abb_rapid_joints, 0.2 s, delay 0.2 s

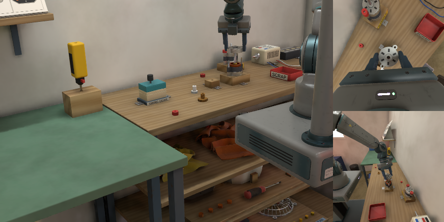R joints 57 27 70 121 -56 53 -86, 509 -48 934, 23 -25 -94, -74 -67 0, 56. Torso joints 440. Camera -677 889 1252, 83 -44 -35, -48 -87 -4
MoveAbsJ [56.7,26.8,70.2,120.8,-56.2,52.7,-86.3], vmax, fine, tool0;
g_MoveTo 55.8;
Set_torso [440.0];

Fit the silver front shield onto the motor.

MoveAbsJ [54.1,28.3,67.1,122.2,-59.5,50.9,-83.1], vmax, fine, tool0;
g_MoveTo 45.8;
